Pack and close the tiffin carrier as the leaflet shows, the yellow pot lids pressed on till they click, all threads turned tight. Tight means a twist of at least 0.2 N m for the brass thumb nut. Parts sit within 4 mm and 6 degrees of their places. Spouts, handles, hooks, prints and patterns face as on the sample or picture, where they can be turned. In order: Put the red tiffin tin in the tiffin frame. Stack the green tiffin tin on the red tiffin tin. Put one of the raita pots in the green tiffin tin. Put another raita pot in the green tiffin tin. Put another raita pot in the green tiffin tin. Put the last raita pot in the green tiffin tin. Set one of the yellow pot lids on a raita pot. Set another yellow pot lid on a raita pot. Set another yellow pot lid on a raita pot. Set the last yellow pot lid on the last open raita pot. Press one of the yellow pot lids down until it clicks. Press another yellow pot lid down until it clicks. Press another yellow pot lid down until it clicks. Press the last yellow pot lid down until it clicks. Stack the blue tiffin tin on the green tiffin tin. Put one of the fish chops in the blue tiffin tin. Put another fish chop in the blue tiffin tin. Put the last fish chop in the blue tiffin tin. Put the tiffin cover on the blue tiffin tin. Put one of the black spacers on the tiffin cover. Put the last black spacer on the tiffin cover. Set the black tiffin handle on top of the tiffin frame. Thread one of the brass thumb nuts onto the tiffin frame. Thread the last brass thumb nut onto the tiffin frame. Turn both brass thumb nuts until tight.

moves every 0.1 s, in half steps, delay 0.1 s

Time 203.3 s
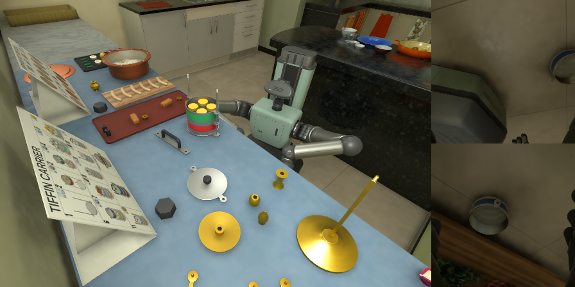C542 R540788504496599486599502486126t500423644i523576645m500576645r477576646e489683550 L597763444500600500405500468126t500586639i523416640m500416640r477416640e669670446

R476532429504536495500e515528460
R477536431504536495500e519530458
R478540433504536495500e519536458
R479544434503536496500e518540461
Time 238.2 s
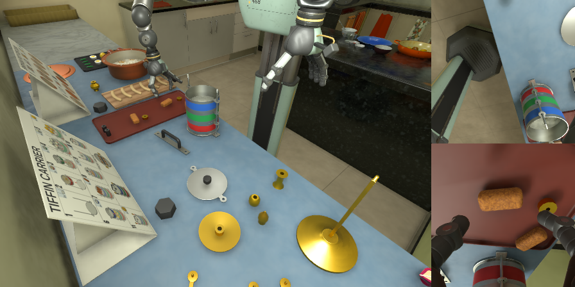C542 R444624491517598488559500581071t500455645i523603629m500543647r477601631e433515563 L555563390500600500406500467126t500585639i523416640m500416640r477416640e627470393

R500538500500498500500e496518484
R500544500e497526481
R501536502500498500500e498520488
R501522502
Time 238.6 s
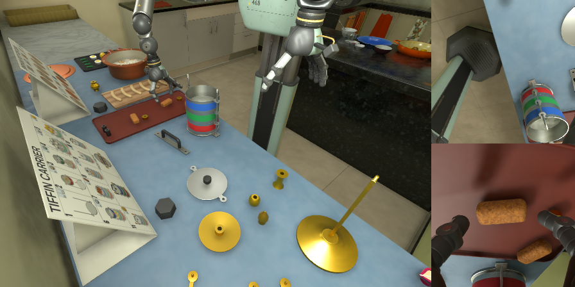C542 R443632491517598488558499582071t500455645i523603629m500543647r477601631e433519560 L555563390500600500406500467126t500585639i523416640m500416640r477416640e627470394

R504510503
R502500499
hold
R503498501
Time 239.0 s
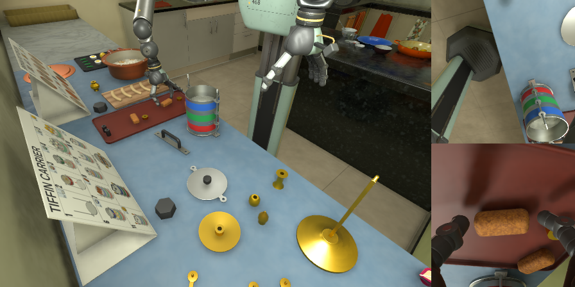C542 R443636490517598488558500582071t500455645i523603629m500543647r477601631e432520559 L555563390500600500406500467126t500586639i523416640m500416640r477416640e627470393

Rt500501500m500498500r500502498
Rt500505500m500495500
Rt500508500m500491500
Rt500511500m500489500
Rt500501500m500498500
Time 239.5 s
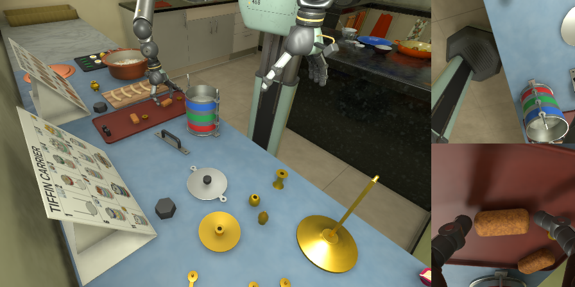C542 R443636491517598488558500582061t500459645i523603629m500538647r477600632e432520559 L555563390500600500406500467126t500586639i523416640m500416640r477416640e627470393

Rt500502499i500497503m500497499r500501499
Ri500495504m500496499r500499500
R503490501t500503499m500495499r500499501
R502478499
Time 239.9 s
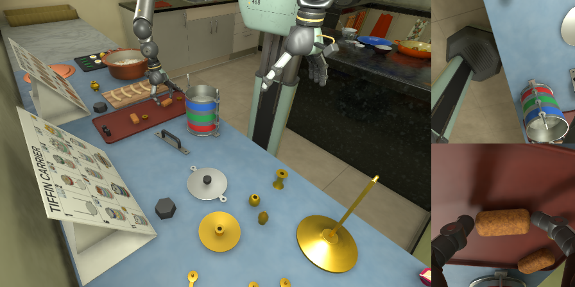C542 R443635491517598488558500582059t500460645i523600632m500536646r477598633e433520559 L555563390500600500406500467126t500586639i523416640m500416640r477416640e627470393

R500460496i500496503r500501499
R500442491
R497424470500502500500
R496414450500506500500i500498502r500498501
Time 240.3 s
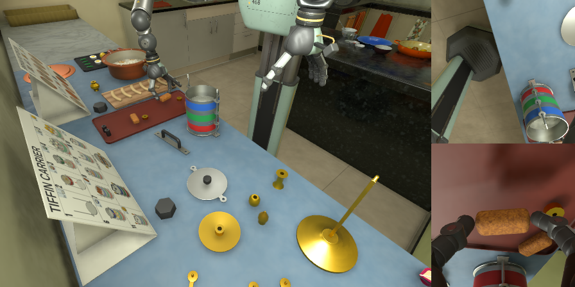C542 R443625489517598488558500582058t500461645i523596635m500536646r477598633e433518562 L555563390500600500406500467126t500585639i523416640m500416640r477416640e627470393

R499414435500506500500
R502418427500506500500r500496503
R509424423500506500500i500500499e490468435
R515426422500506500500
